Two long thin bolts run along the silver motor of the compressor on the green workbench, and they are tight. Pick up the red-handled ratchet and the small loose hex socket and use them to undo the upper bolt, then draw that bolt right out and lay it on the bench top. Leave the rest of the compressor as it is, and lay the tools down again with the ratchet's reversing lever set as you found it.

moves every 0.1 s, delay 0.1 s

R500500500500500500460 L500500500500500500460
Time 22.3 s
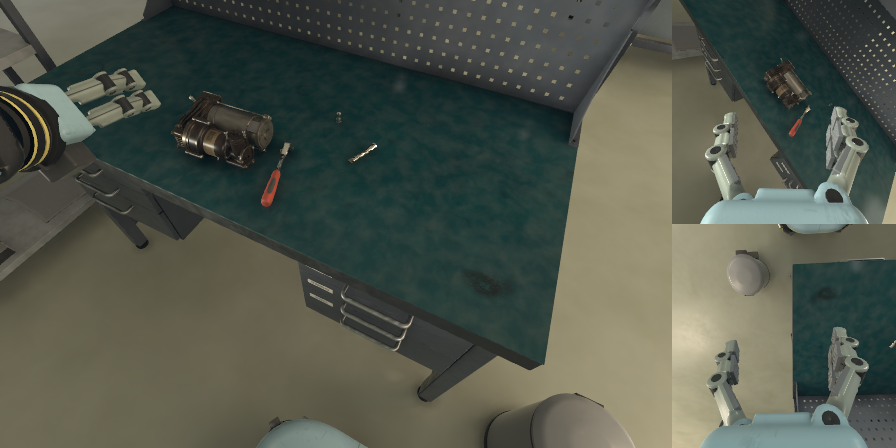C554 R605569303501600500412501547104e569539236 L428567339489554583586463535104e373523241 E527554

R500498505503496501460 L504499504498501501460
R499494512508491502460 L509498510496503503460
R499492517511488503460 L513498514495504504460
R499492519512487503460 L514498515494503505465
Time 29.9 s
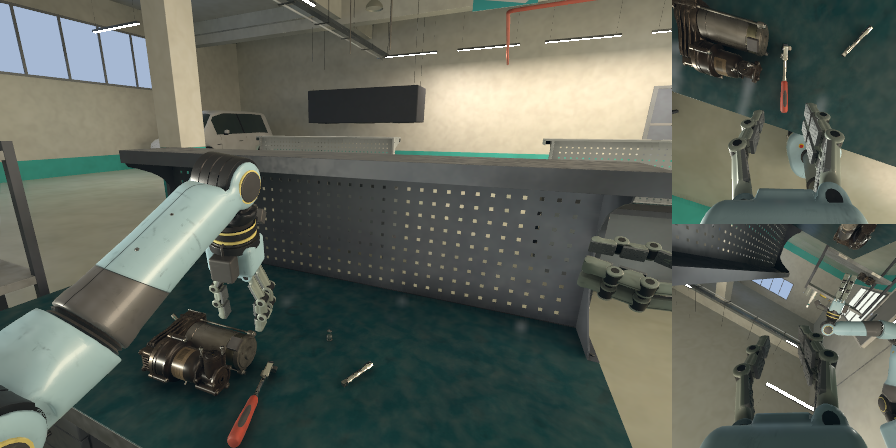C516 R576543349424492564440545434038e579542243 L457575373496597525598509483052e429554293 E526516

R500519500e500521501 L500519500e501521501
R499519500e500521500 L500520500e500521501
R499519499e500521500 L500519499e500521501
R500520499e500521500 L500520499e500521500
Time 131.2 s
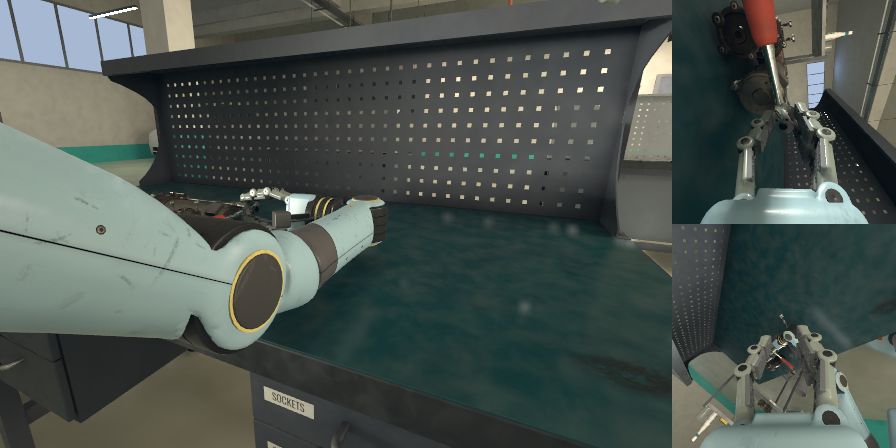C516 R578459359476587543519548414034e576455271 L463533402409501542514406532026e480526306 E526516

L499499498450500525500
L500498498450500524500
L500498499450500524500
L500498499450501524500
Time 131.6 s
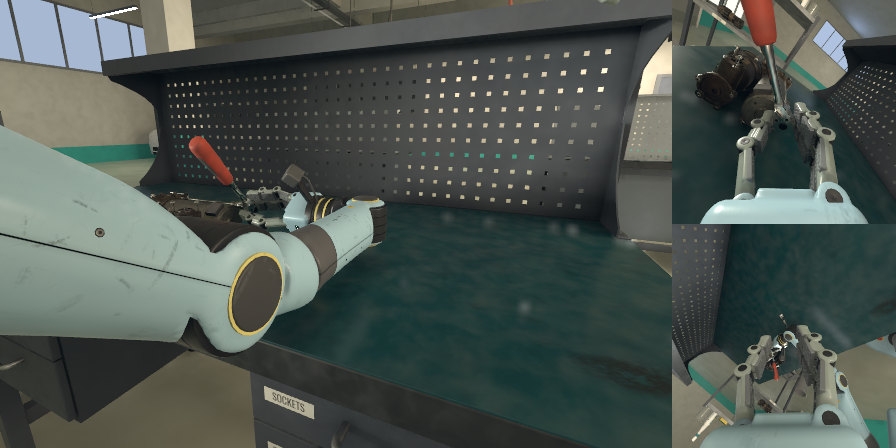C516 R578458359476587543519548414034e576455271 L463533402409501542538463584025e480527306 E526516

L500498500450501524500
L500498500451501524500
L500498500450501524500
L500499501450501524500
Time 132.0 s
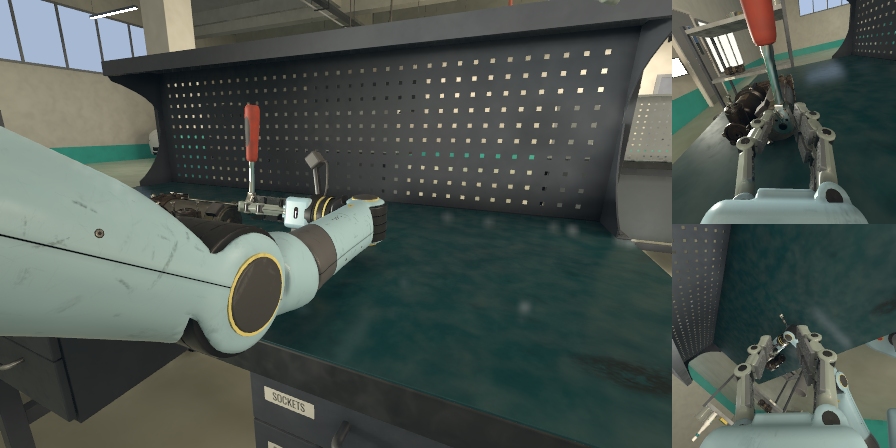C516 R578459359476587543519548414034e576455271 L463532402409500542538543582025e480527306 E526516

L501499501450501524500
L501499501450501524500
L501500501457501520500
L500501501492501503500
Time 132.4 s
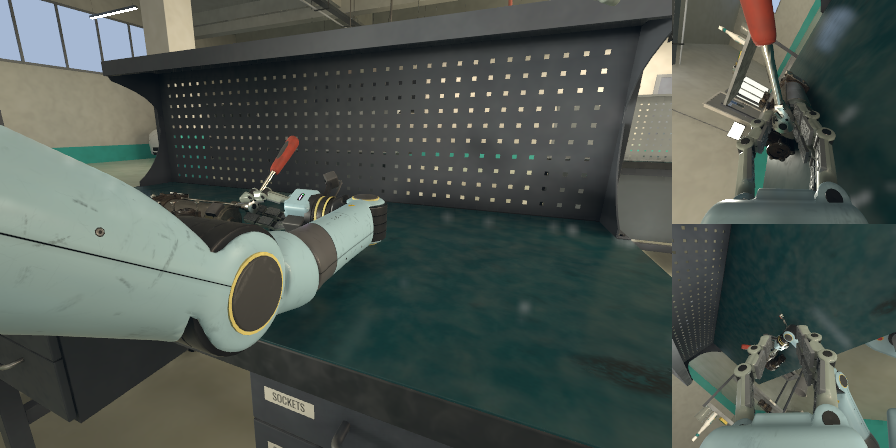C516 R578459359476587543519548414034e576455271 L463532402409499542513594530025e480527306 E526516

L500501500529501485500
L500502500547501476500
L500502500550500475500
L501502501551500475500
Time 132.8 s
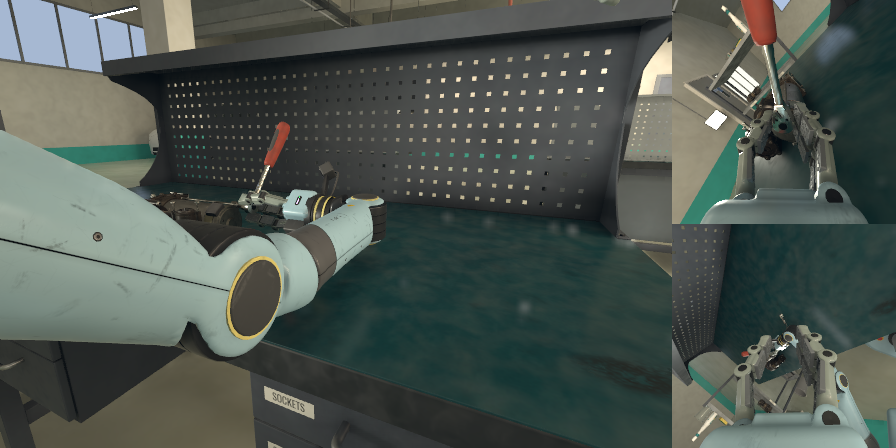C516 R578458359476587543519548414034e576455271 L463532402409500542534558574025e480527306 E526516

L501501501551500475500
L501501501551501475500
L501501501551501476500
L501501501551500476500
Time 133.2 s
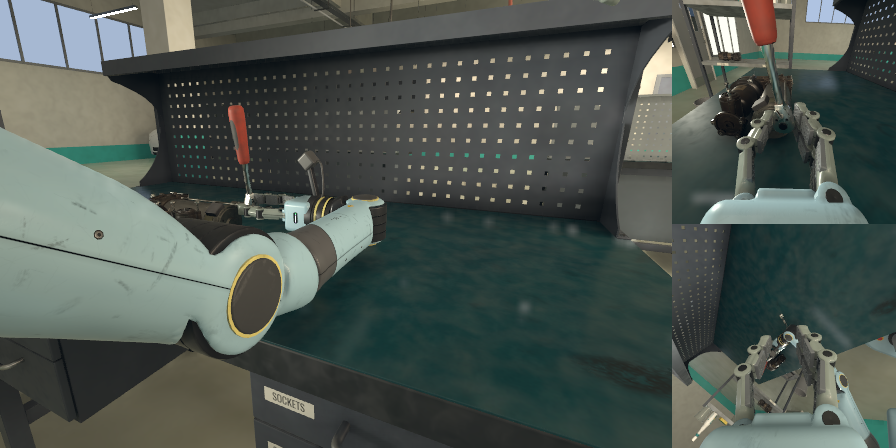C516 R578458359476587543519548414034e576455271 L463533402409500542541479589025e480527306 E526516

L501500501551500475500
L501499501551500475500
L500499501550500476500
L500499500549500477500
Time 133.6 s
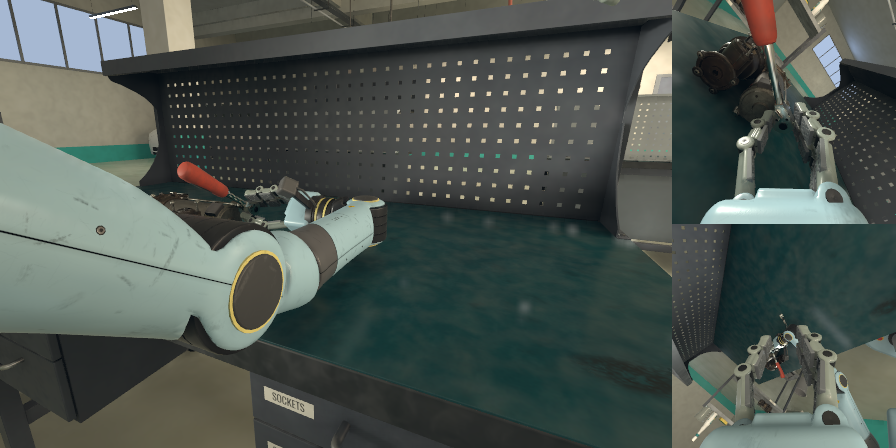C516 R578458359476587543519548414034e576455271 L463533402409500542521413545025e480526306 E526516

L500499500543500480500
L500499499508500496500
L500499499471500514500
L500499498453500523500
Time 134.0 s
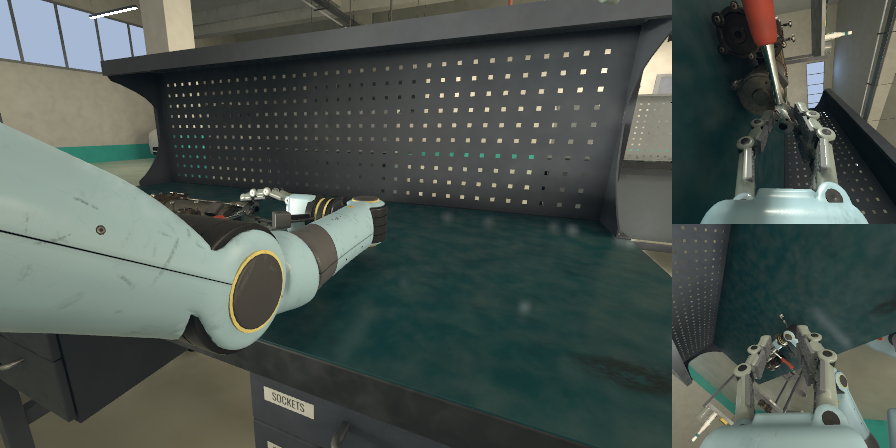C516 R578458359476587543519548414034e576455271 L463533402409500542515406532025e480526306 E526516

L499499498450500524500
L499498498450500524500
L499498499450500524500
L500498499450500524500
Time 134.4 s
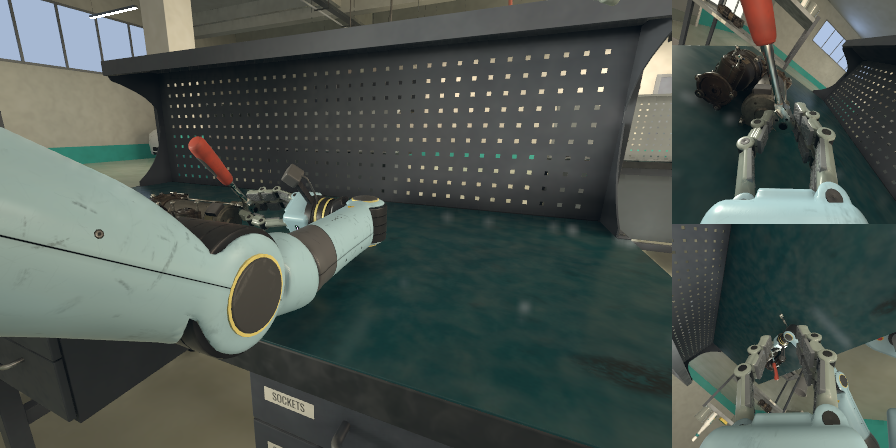C516 R578459359476587543519548414034e576455271 L463533402409501542539463584025e480527306 E526516

L500498500450501524500
L500498500450501524500
L500498500450501524500
L501498501450501524500
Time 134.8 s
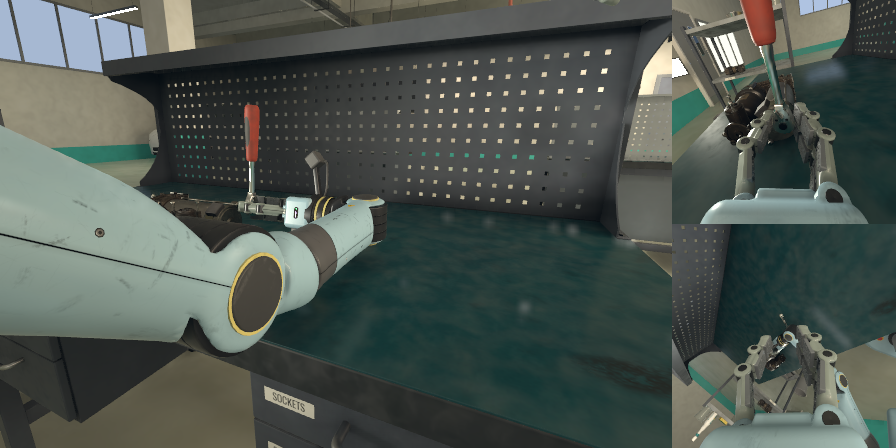C516 R578458359476587543519548414034e576455271 L463532402409500541537543582025e480527306 E526516

L501499501450501524500
L501499501450501523500
L501500501454501521500
L501500501471501513500
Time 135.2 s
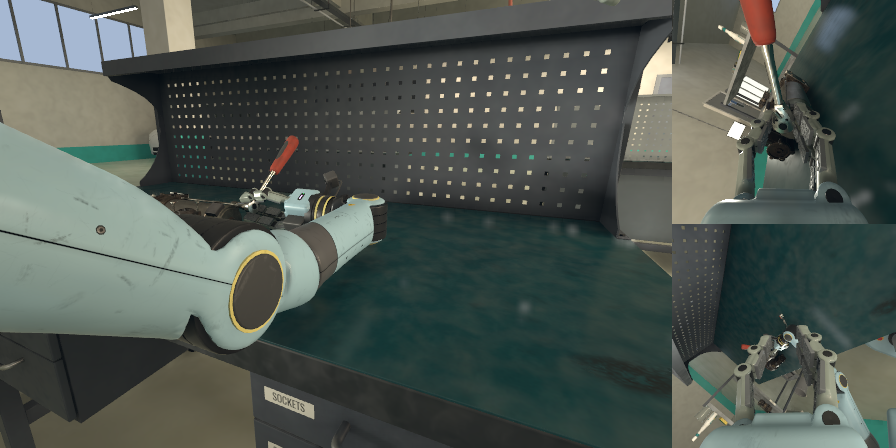C516 R578458359476587543519548414034e576455271 L463532402409500541513595528025e480526306 E526516

hold
hold
L500501501500501499500
hold
